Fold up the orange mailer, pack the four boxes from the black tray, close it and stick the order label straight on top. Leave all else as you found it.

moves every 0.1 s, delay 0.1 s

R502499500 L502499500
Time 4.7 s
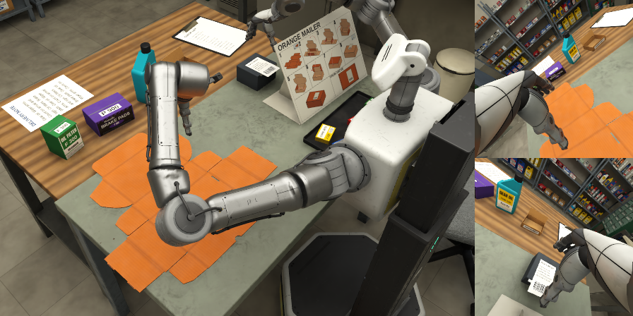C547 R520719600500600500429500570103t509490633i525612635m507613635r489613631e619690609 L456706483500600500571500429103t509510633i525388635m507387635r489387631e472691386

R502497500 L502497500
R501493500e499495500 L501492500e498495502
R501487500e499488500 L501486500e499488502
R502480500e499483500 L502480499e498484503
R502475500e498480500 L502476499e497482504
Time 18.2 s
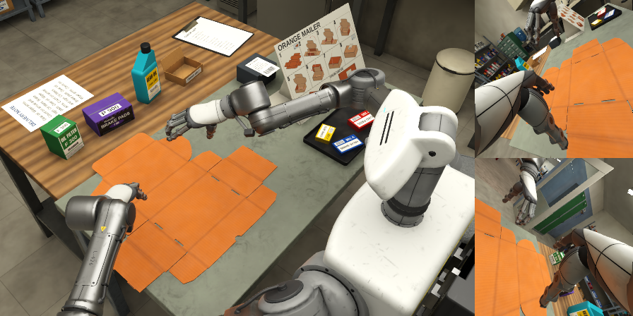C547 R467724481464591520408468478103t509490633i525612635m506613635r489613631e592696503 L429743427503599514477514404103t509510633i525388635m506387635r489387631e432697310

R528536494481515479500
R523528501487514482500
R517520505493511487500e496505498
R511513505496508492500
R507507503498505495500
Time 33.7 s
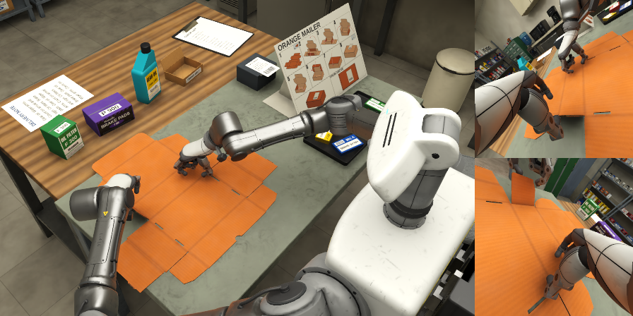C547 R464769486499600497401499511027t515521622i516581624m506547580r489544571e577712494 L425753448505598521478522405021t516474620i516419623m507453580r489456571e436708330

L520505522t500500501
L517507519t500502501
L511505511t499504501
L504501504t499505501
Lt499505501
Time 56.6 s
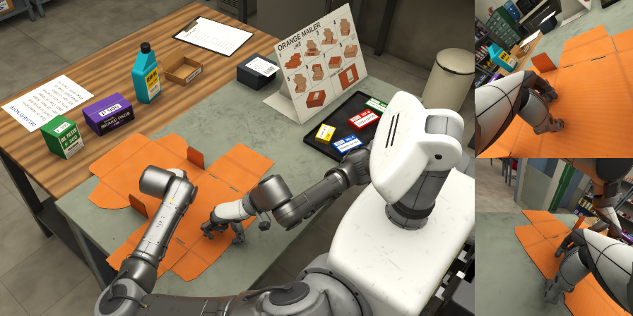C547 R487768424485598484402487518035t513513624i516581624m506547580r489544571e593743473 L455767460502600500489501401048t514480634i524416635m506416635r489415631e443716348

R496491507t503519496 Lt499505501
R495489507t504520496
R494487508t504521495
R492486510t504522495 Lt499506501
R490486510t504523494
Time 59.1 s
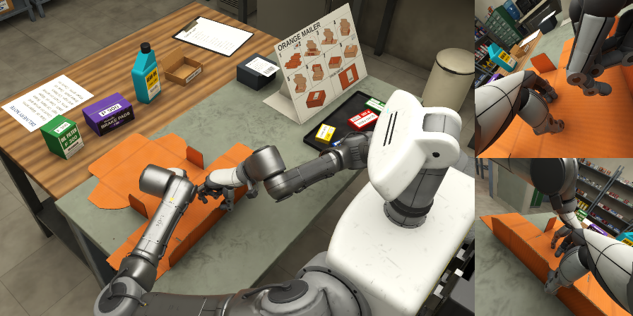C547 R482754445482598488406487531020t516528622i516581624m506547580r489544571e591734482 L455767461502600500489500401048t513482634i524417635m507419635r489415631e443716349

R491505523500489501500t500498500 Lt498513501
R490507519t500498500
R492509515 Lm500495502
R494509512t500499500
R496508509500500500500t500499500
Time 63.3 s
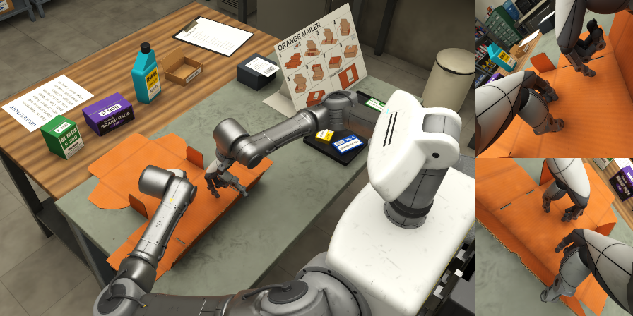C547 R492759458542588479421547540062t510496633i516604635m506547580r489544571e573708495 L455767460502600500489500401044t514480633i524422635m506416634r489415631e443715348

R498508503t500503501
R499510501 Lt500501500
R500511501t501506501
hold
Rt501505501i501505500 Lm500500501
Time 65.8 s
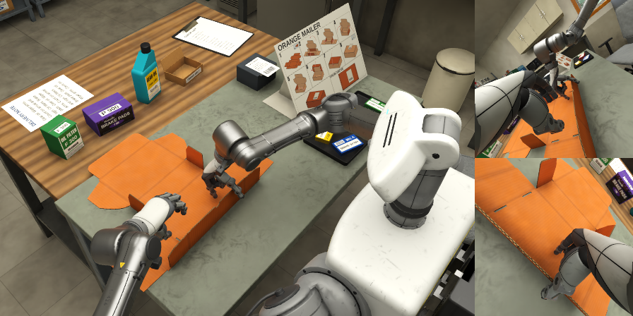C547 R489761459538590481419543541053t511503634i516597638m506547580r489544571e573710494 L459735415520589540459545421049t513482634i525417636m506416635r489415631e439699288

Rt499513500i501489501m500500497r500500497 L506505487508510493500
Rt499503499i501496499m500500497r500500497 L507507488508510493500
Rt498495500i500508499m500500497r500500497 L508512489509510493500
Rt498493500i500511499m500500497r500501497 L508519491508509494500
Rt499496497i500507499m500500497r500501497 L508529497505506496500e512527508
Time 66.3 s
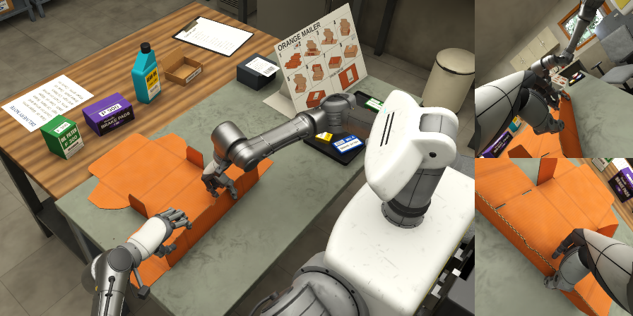C547 R490763459539590480420544540029t514520634i517583637m507547574r489544565e573710494 L462738407538578550453563438049t513482634i525417636m506416635r489415631e446712283

Rt499498497i499508499m500501498r500501498 L505534504
Rt499498497i499509499m500501500r500501500 L492522511500500500500
Rm500500502r500500502 L481506515499498501500
Rm500500503r500499503 L480499518498496502500
Rt500499499m500499503r500499503 L484499520497495502500
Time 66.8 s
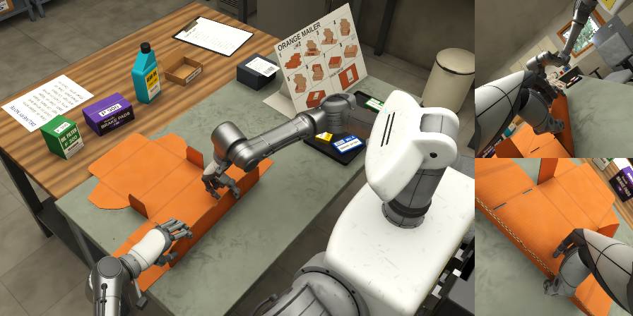C547 R490763459540589480420545540036t513514631i517585635m507548572r489545563e573710494 L460750410543574552452567443049t513482634i525417636m506416635r489415631e450722289

Rm500500503r500499503 L489499525496495504500
Rt498490503i500517500m500500503r500500503 L493499527495495505500e486488520
Rt499493504i500512500m500500505r500500505 L497498518496496503500
Rt499492502i500518499
Rt499493500i500524498 L501500500
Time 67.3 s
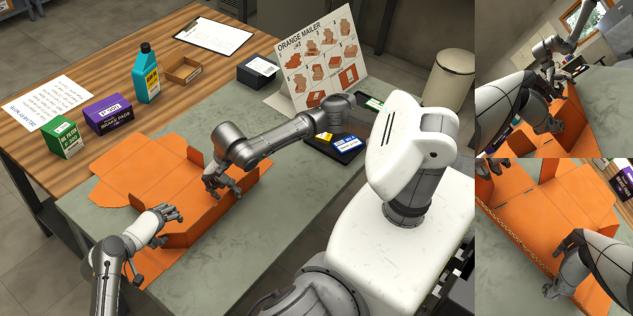C547 R490762459540589480420545540045t511506633i517587636m507547578r489544569e573710494 L454750421535580549454560434050t513483634i525417636m506416635r489415631e444718298

Rt499492500i500527497
Rt499496500i500530496
Ri500531495
Ri500531494 Lt500499499
Ri500533492 L501501502
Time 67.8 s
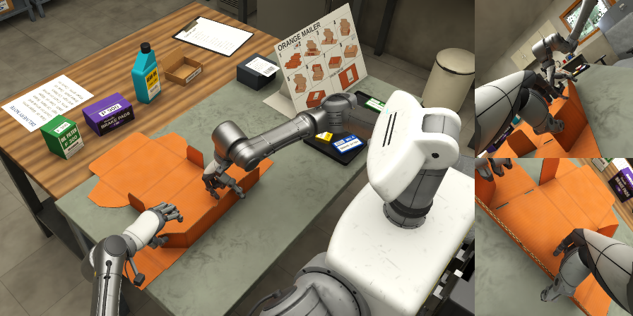C547 R490762459540590480420544540055t510498634i516591637m506547580r489544571e573710494 L454750421534580549454560434050t513483634i525417636m506416635r489415631e444718298

Ri501533491
Ri501534490
Ri501535489
Ri501535488
Ri502532487 Lt500499501
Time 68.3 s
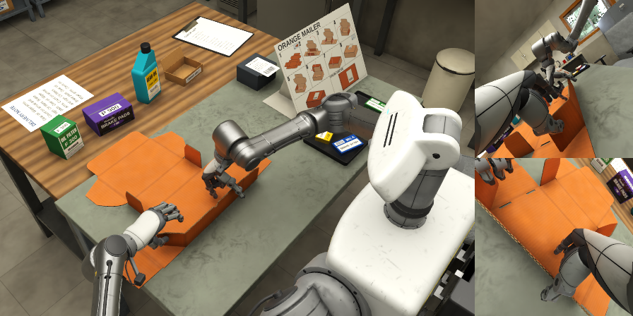C547 R490761459538590480419543541059t510498634i516599637m506547580r489544571e573710494 L454750421534580549454560434049t513482633i525417636m506416635r489415631e444718298

hold
Ri502528489 L501500508499500501500
Ri503521490 L504500521498500502500
Ri503516492 L509500528
Ri503513493 L515500528499499501500
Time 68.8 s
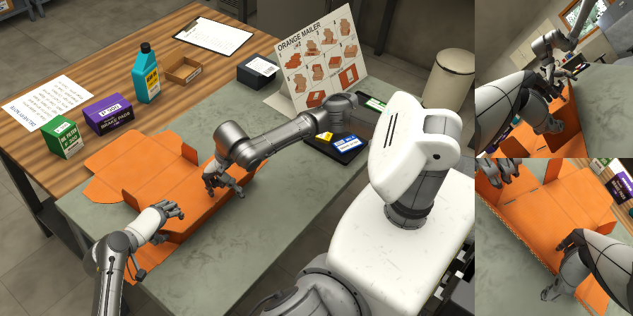C547 R490761459537591481419542541064t510498634i515610635m506547580r489544571e574710494 L455750425533581548453558433050t513483634i525417636m506416635r489415631e443718302

Ri503511493 L519500522t500498500
Ri503508494 L522499516
Ri503507497 L523499510
Ri502506499 L523499506e499499504
Ri502506501 L521500502t500497499
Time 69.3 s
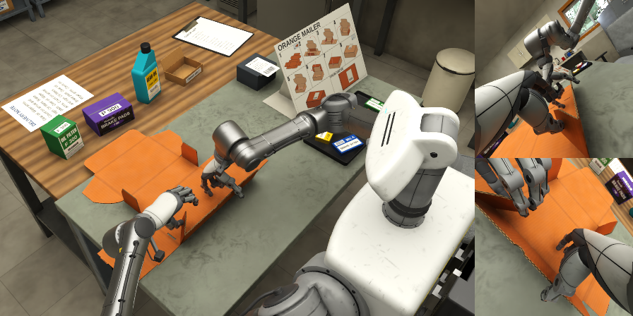C547 R489762460537591481419542541064t510498633i517609631m506547580r489544571e574710494 L464750436532582547453557432050t513483634i525417636m506416635r489415631e442719310

R504508498t500501501i502504502 L517501499
Ri502503502 L514501497
Ri502502502 L511500497
Rt500503500 L508500498t500499500
Ri502501501 Lt500499500
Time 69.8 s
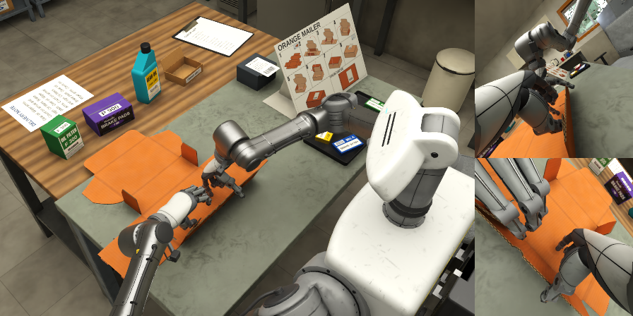C547 R489761459537591481419541541066t510495634i516608634m506547580r489544571e574710494 L473750436532582548453557433049t513482634i525417636m506416635r489415631e442718310

Rt501505501i502501501 L491501498
Rt501506501i502500501 L468500497
Ri502499500 L455499489
L456499476t500501500
Rt501505501i502498500 L468487476
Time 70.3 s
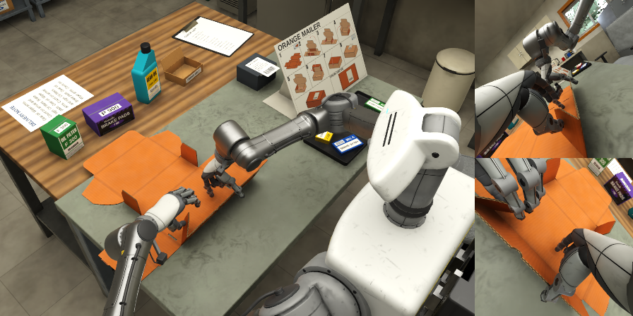C547 R489761460537591481419541541063t510497633i517607635m506547580r489544571e574710494 L462750433532582548453557433048t513481634i525417636m506416635r489415631e442718308

Rt501506501i501498501 L484466490499500500500e489477493
Ri501497501 L490461506494501502500
Rt501506501 L483472517488502504500
Ri502495501 L476486523484503506500
L474495525483503506500
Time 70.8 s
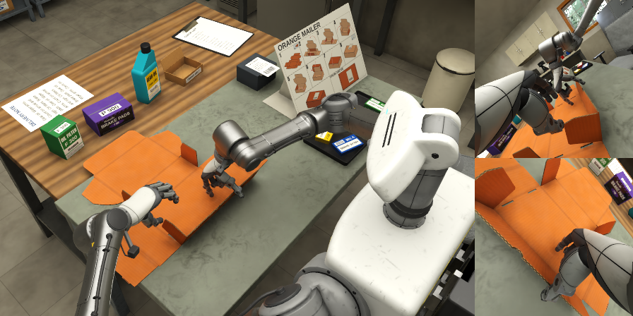C547 R489761459537591481419542541063t510498634i516607635m506547580r489544571e574710494 L450737430530587540451550429049t513482634i525417636m506416635r489415631e436706308

Ri501494501 L474500525483502507500
L474501524483502507500
Rt501506501i501494501 L475501524483502507500
L475503525483502508500e502474560
Ri501493502 L478511522485502507500
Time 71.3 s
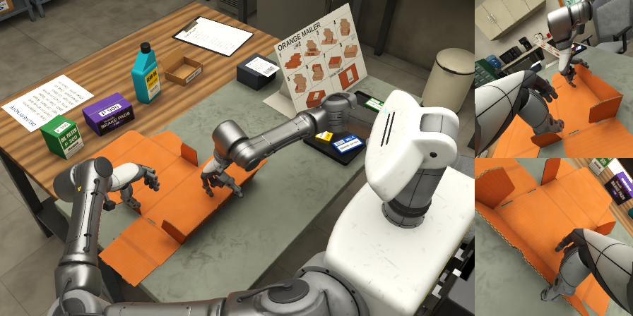C547 R489761460537591481419542541062t510498634i516606635m506547580r489544571e574710494 L434738441522597508443520420049t513482634i525417636m506416635r489415631e431693336

L483525517489501506500
Ri501492502 L490527510493501504500
L497515503
Ri501491502 L500504500
Rt500504501 L501500499500500501500
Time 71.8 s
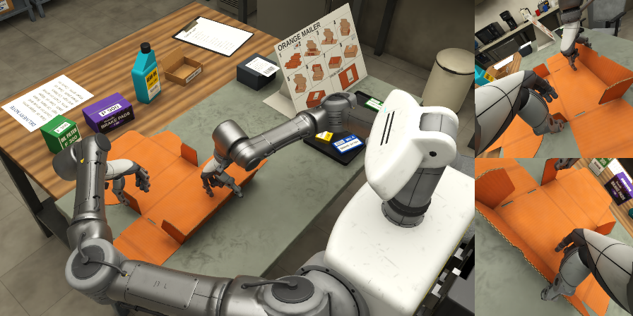C547 R489761460537591481419541541061t510499634i516605635m506547580r489544571e574710494 L426747448515598490440501420049t513482634i525417636m506416635r489415631e435690356

L501500500
Ri501490502
R505511498t500501500i500494500 L500502501t500497501i500504500m500504500r500504500
R504512499t500499500i500492500 L498505502t501496501i500505500m500505500r500505500
R504512499497500494500i500489500 L497507503t501496500i500506500m500505500r500505500
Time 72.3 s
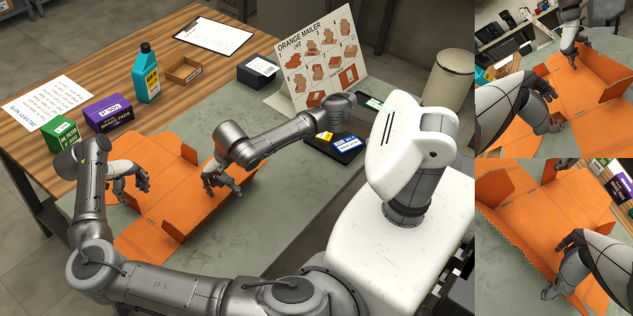C547 R489761460537591481419541541061t510499634i516605635m506547580r489544571e574710494 L426747448514598490440500420047t513481634i525418636m506417635r489416631e435690356

R504513500497500493500i500487497 L497507504t501495500i500506500m500505500r500505500
R504513500t501510501i501485500 L496507504t501495500i500506500m500505500r500505500
R504513499497500494500t501530501i502474501m500500497r500500497 L496507503500501501500i500506500m500505500r500505500
R502509500498500495500t503547497i504467498 L497507503t501495500i500506500m500505500r500505500
R502508499t503545493i504467494m500500496r500500497 L497507503t501495500i500506500m500505500r500505500
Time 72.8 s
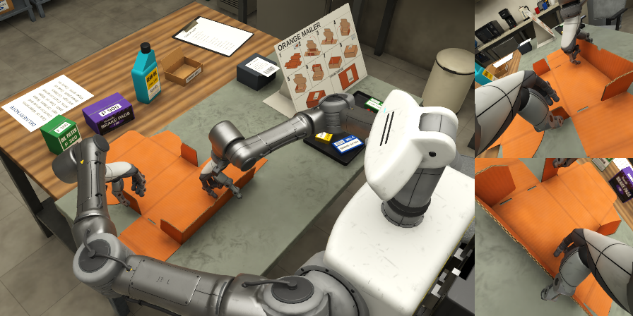C547 R488763460540589479420545540044t511505634i516584633m507547579r489544571e572710493 L423752450514598490440500420030t515474634i525428636m506426635r489425631e438691360

R499504500499500497500t500529492i502479493m500500497r500500497 L497507503t501495500i500506500m500505500r500505500
R498502500t499516491i504479476m500500497r500500497 L497506503t501495500i500506500m500505500r500505500
R499502500499500498500t499507490i504482478m500500497r500500497 L497505502t501495500i500506500m500505500r500505500
Rt499502487i502490486m500500497r500500497 Lt501495500i500506500m500505500r500505500
R501501499t499501490i499505500m500500497r500501497 Lt501495500i500507500m500506500r500505500
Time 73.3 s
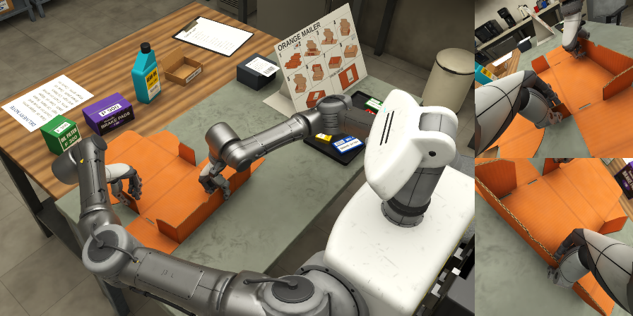C547 R488766461543588478422548540000t517540628i521556620m507547574r489544565e570711493 L421756452514598490440500420014t516466634i525437636m506434636r489433631e440692366

R501500499499499499500t499498494i498510505m500500497r500501497 L502499498t501495500i500506500m500506500r500505500
R501500499t498496500i498509505m500500497r500501497 Lt501495500i500504499m500506500r500505500
R501501499499500499500t498495502i499505502m500501498r500501498 Lt501495500m500505500r500505500
Rt499496502i499507501m500498509r500497508 Lt501491497i498507498m500502499r500507500
R500500500t499494502i499509501m500498509r500497508 Lt503475489i496517493m500505496r500507500
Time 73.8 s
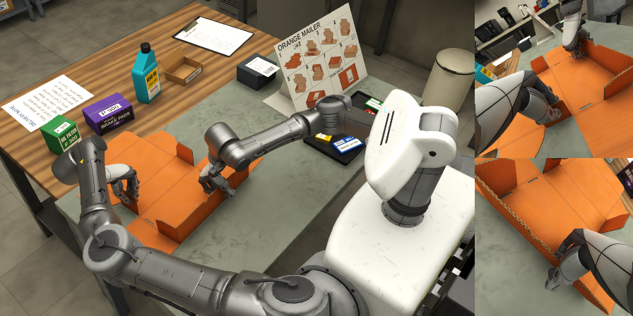C547 R488766460544587478422550539008t517532621i519565623m507547569r489545561e570711492 L421756452513599490440500420001t517460635i525444636m506443636r489441632e440692366

Rt498490501i498511501m500499508r500498507 Lt505462478i494526487m499510493
Rt498487500i499511500m500502504r500501504 Lt506458475i496527485m499510493r500508496
Rt498485502i499511502 Lt506457475m499510495r500509496
Rt497484505i499511506 Lt505459476
Rt497483506i500512508 Lt505459476i494527486
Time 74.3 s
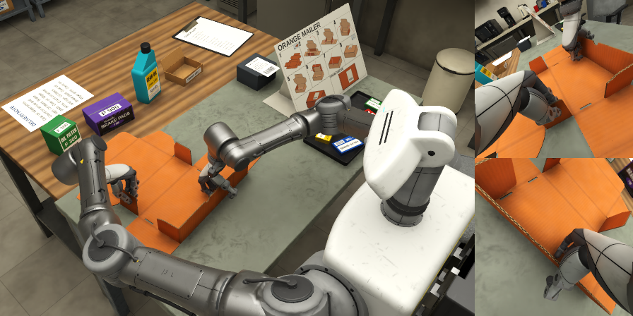C547 R488766460545587477423550539030t514516623i517579623m507547580r489543571e570711492 L421756452513599490440500420000t517458634i524446636m505445634r488446632e440692366

Rt498492503i499515507 Lt505458476m501509495
Rt500501501i499517505 Lt505458476r501509496
Rt501508500i499519503 Lt505458476
Rt501508500i499522502 L502498499t505458476
R502505499t501506500i499524501 L502498498t505458476m499509496r500509495
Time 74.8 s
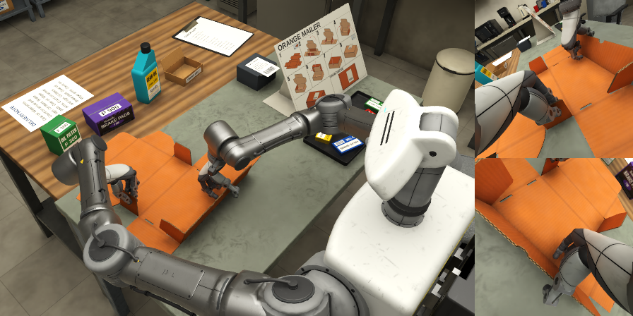C547 R487764461544587478422549539041t512506629i517579630m507547580r489543571e570710493 L421756452513599490440500420000t517458634i524446636m507445634r489446632e440692366

R502505499500499499500i499526501 L502498497t505458476
Rt501503500i499527500 Lt504458476m499508496
Ri498529499 Lt504458476
Ri498531499 Lt504458476
Ri498532499 Lt504458476
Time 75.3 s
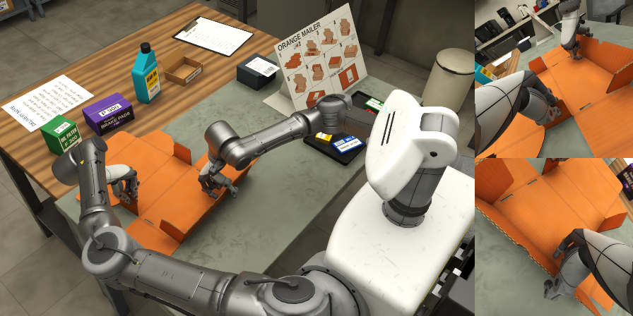C547 R488764460544587478422549538035t513513629i517581630m507547580r489543571e570710493 L421756452513599490439500420000t517458634i524446636m507446634r488447632e440693365

Ri498533498 Lt504458476
Rt500499500i498534497 Lt504458476
R500500500500500500500i498535497 Lt504458476
Ri499535496 Lt504458476
Ri499529496 Lt504458476
Ri499526497 Lt504458476m499507496
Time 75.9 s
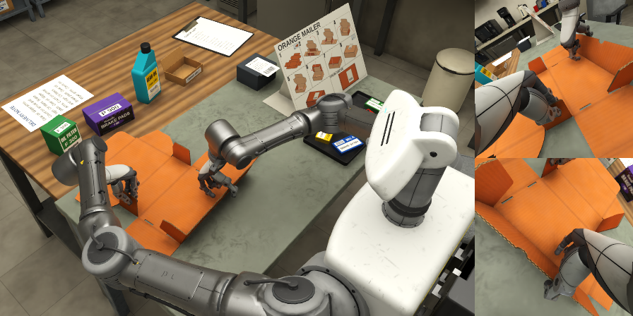C547 R487763460543588479421548538041t513512629i516592630m507547580r489543571e570709493 L421756451513599490440500420000t517458634i524446636m507446634r488447632e440693365

Ri499524497 Lt504458476
Rt499496504i499527499 L501499499500499499500t504458476
Rt498493505i500528500 L500501498500498499500t503458476
R502504499t498492504 L500503497500497500500t503458476
R503503497499501497500t498491501i501531496 L500504497500497500500t503458476i494526486m500507497r501509495
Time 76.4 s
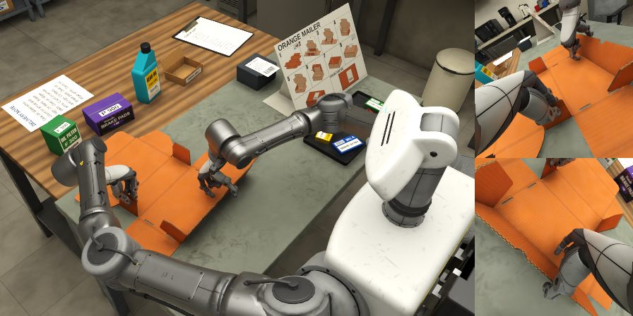C547 R487762460542588479421547538046t512508632i516593633m507547580r489543571e570709493 L421756451514599490441500420000t517458634i524446636m506446634r488447632e440693364

R502500496t499493500 L499506497499497499500t503458476
R501496495499500497500i502528494 L499508496499497499500t503458476
R495496492500499498500 Lt503458476
R489498488500498499500 L501507496500499500500t503459476
R485498485500498501500i501503498 Lt503459476
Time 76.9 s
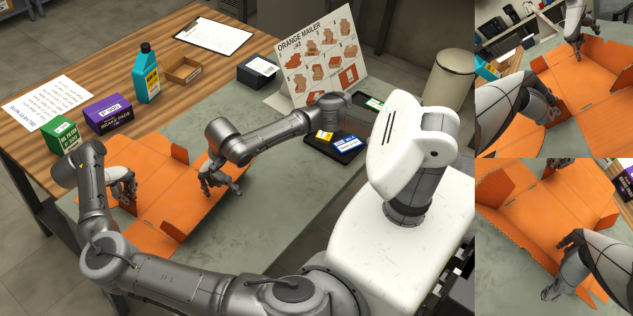C547 R487759458543588479421548539068t510498634i517619632m507547580r489543571e568708493 L420756451514599490444500417000t517458634i524446636m507445634r488446632e439693362

R485497484501498502500i500496501 Lt503459476
R485496485501498502500i499485504 Lt503459477
R485496486501498502500i499484505 Lt502459477
R487499493i499488503 Lt502459477
R489501500500499501500 Lt502459477r501511494
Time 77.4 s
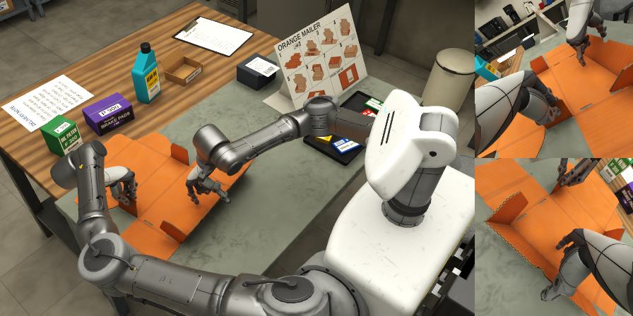C547 R479758451542589482419546536063t510498634i517609634m507547580r489543571e559709489 L420756451514599491444500417000t517458633i524446636m507445634r488446632e439694361

R490503506 Lt502459477
R491504507 Lt502459477
R494505505 Lt502459477m499507497r500510495
R498507501t501503501 Lt502459477
R500509500 Lt502459477
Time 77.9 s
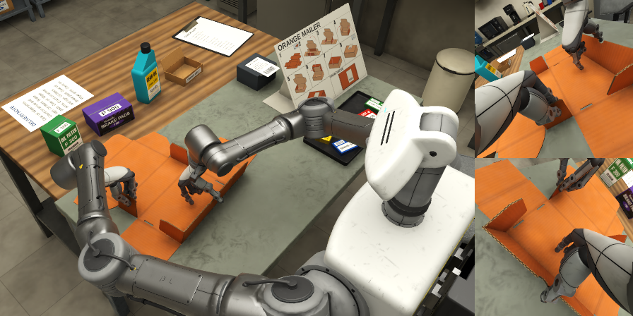C547 R474760453542589482418545535063t510496633i516604635m507547580r489543571e556708487 L420756451514599491444500417000t517458633i524446636m507445634r489446632e439694361

R501510500t501506501 Lt502459477r500510494
R502510500i500501500 Lt502459477i494525487
Rt501506501i500503500 Lt502459477
Rt501505501i501505500 Lt502459477
Lt502459477r500510495
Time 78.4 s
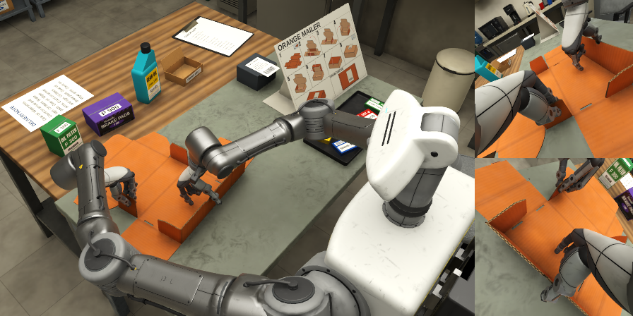C547 R472761453539590483417543536059t510498633i516600635m507547580r489543571e557709487 L420756451514599491444500417000t517458633i525446636m506445635r489446631e439694362

Ri501507499 Lt501459477
Ri501508499 Lt501459477
Ri501509499 L501505496499499500500t501459477
Ri501510499 L501503495499498500500t501459477
L501501495500497500500t501459477r501510494
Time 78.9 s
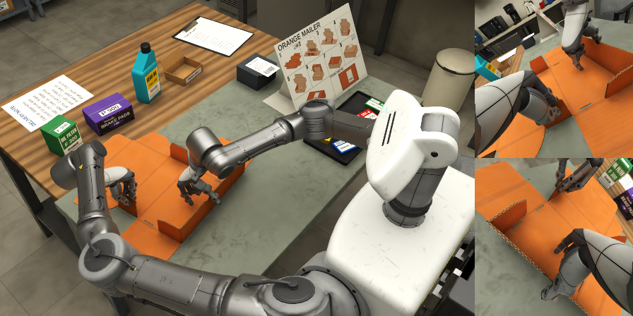C547 R473761453539591483417542536057t510499634i516599636m507547580r489543571e557710487 L420756450514599490445500417000t517458633i525446636m506445635r488446631e439694362

Ri501512498 L501500495500497500500t501459477m499507497
Rt500502501i501513497 L503498493502498503500t501459477
Ri501514497 L508497491505499508500t501459477r500510495
Ri501515497 L512496489506499510500t501459477
Rt500500501 L513496489507499511500t501459477
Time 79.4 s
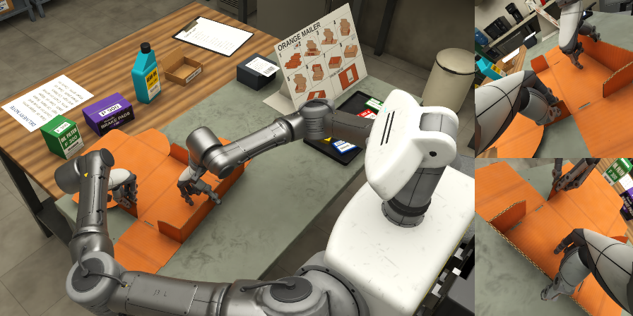C547 R473761453539591483417542536057t510499634i517598637m507547580r489543571e557710487 L421755447506600496447500415000t517458634i525446636m505445635r489445631e435695351

Rt500504500i500504499m500500499 L514497491507499511500t501459477r500509495
Rt500512501i499495500m500500497r500500497 L515497491507500511500t501459477
Rt501524500i500483499m500500496 L515498491507500511500t501459477e496500474
Rt501529499i500479498r500500497 L515499491508500511500t500459477
Rt500518500i500490499m500500497r500500497 L515501491508501511500t500459477m500506496r499507496
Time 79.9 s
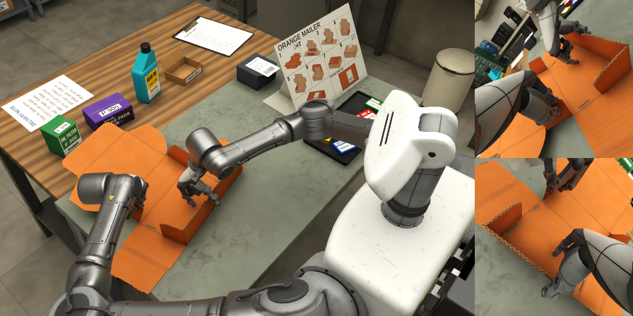C547 R473762452540590483417543535042t511507635i517584637m507547577r489543569e557710487 L426755443484598509449499414000t517458634i525445636m505446635r490447630e432696334

Rt498488499i499520499m500500504r500500503 L515504491507501511500t500459477
Rt497477498i499527499 L515506492507501511500t500459477i493526486
Rt497477498i499526499 L516509492507501511500t500459477m500505497
Rt498485498i499526498 L515512492507501512500t500459477r501504498
Rt500498500i499528497 L514514492507501511500t506458476i493527486m500509494r501501500
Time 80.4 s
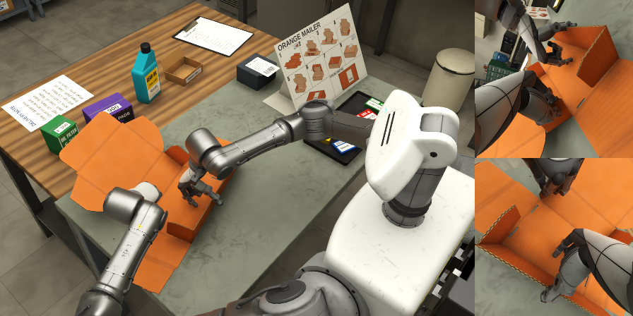C547 R473762452541590482418544536057t509493633i517587637m507547580r489543571e557710487 L432755439463590522448500414000t517458634i525445636m505446634r488448629e433702322

Rt501506501i499529495 L513517493507500510500t506458476
Rt501507501i499531494 L511520494506500511500t506458476
Rt501506501i500532492 L509522494506500511500t506459476i493528485
Rt501504500i500532491 L507524494506500510500t506459476r500503499
Rt501504500i500532490 L504521496504500506500t506459476
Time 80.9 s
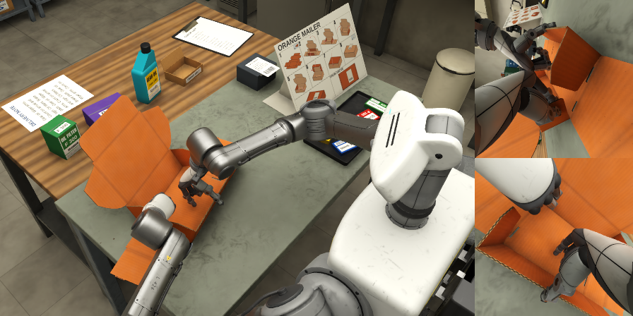C547 R474761452540590483417543536058t510497634i516595637m507547580r489543571e557710486 L438758436444576534448500414000t517458633i525445636m505446633r489447630e441718314

Ri500531490 L499516499501500502500t506459476
Rt500501501i500529491 Lt506459476
Rt500499500i501528491 Lt506459476
R501509501t500499500i501529491 Lt506459476
Rt500499500i501528491 Lt506459476
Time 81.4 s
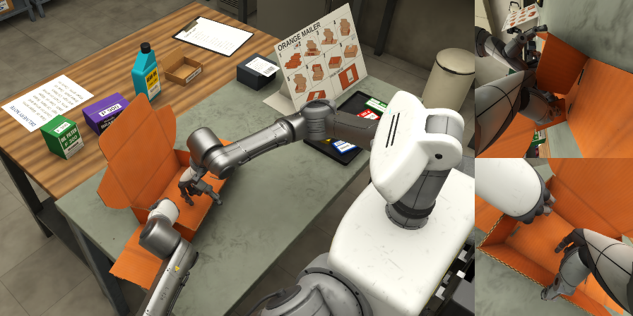C547 R473761452539590483417543536059t510499634i516602635m507547580r489543571e557710487 L439761436440571537448501414000t517457633i525444636m505446633r489447630e445724311

Ri501527491 Lt506459476
R500504501i501527491 Lt506459476
R501496501 Lt506459476
R510494504498499494500i501520493 Lt506459476
R522494506497497492500i500498501 Lt506459476
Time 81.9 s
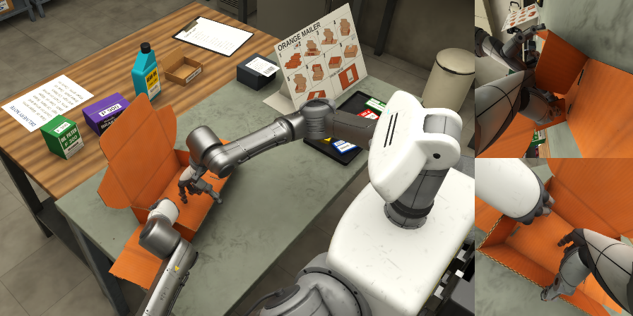C547 R474760453541590482418544535072t510498634i517627628m507547580r489543571e557709487 L438761436440572536448501414000t517457633i525444636m505446633r489447630e445724311

R530494506496495491500i499481507 Lt506459476
R532495507496495491500i499478507 Lt506459476
R526497501497498493500i500485504 L499507499498501499500t506459476
R519499492499503496500i500493502e508499504 L499507499498503499500t506459476
R513500486500507498500 L499507499499504498500t506459476
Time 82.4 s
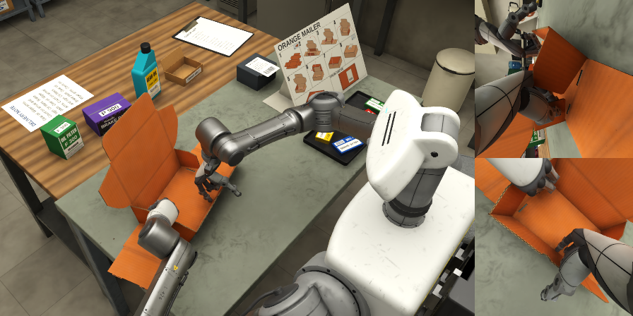C547 R488758454553582480423557529062t510498634i516606635m507547580r489543571e563707492 L438761436441572537447500415000t517457633i525444636m505446633r489447630e445724311

R509500485500508499500i500496501 L499507498499504498500t506459476
R506500484500509500500 L499506499498505498500t506459476
R506500483500510500500i500495501 L499506499498506498500t506459476r500504498
R505501483499510499500i500495501 L499507499498505498500t506459476
R504501484499509499500 L499506499499505498500t506459476
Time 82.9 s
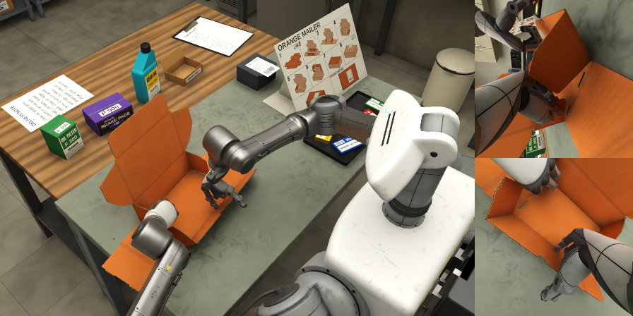C547 R492757446549583472429556542062t510498634i516606635m507547580r489543571e565709491 L438761436445573542439500420000t517457633i525444636m505445633r489447630e442719310

R504500486500508499500i500495501 L499506499499505498500t506459476
R503500488500507499500i500495501 L499506499498504498500t506459476
R503501492i500494501 Lt506459476
R502500497500501500500 Lt506459476
R501494499502500504500 L500507499t506459476
